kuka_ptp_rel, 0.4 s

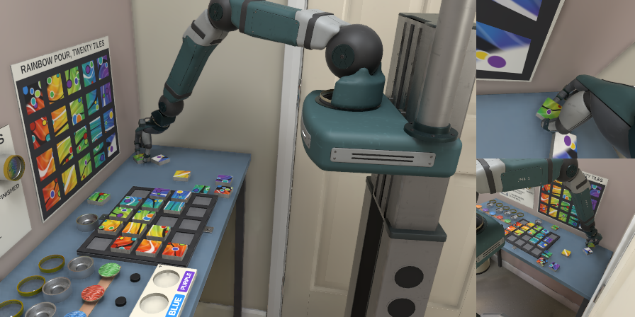R joints 33 74 75 -8 19, 645 -346 18, 16 14 -98, 67 -74 1, 25, tips 16 19 124, 15 74 125, 6 44 66. Torso joints 778. Base. Camera 227 899 593, 7 -91 -41, -100 -9 2

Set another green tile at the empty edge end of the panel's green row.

PTP_REL {A1 -0.74, A2 -1.22, A3 -1.27, A4 4.31, A5 -14.51}
GRIP(10.5)
SET_middle({middle_x 0.0, middle_y 1.0, middle_z -1.4})
